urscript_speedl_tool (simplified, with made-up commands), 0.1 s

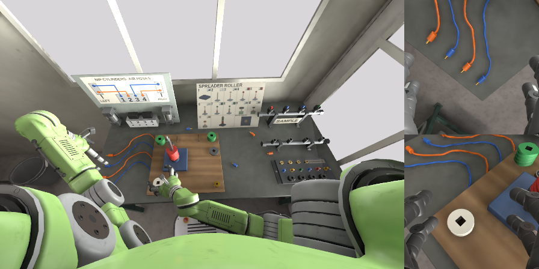R -202 712 198, -62 56 54, 66 0 75, 87, tips 19 -52 147, 18 52 147, -18 52 147, -18 -52 147. L -491 619 274, 5 100 4, 71 0 -71, 126, tips 18 74 147, 18 -74 147, -18 -74 147, -18 74 147. Base. Camera 839, 0 85 53, 100 -1 0

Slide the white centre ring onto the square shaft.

right: speedl(in_tool([-0.002, 0.004, -0.005, 0.00, 0.00, 0.00]), a=5)
right: rq_move(77)
right: set_thumb([0.000, 0.000, 0.000])
right: set_index([0.000, 0.000, 0.000])
right: set_middle([0.000, 0.000, 0.000])
right: set_ring([0.000, 0.000, 0.000])
left: speedl(in_tool([0.006, 0.004, -0.003, 0.00, 0.00, 0.00]), a=5)
left: rq_move(0)
left: set_thumb([0.000, 0.000, 0.000])
left: set_index([0.000, 0.000, 0.000])
left: set_middle([0.000, 0.000, 0.000])
left: set_ring([0.000, 0.000, 0.000])
set_base([0.005, 0.125, -0.01])
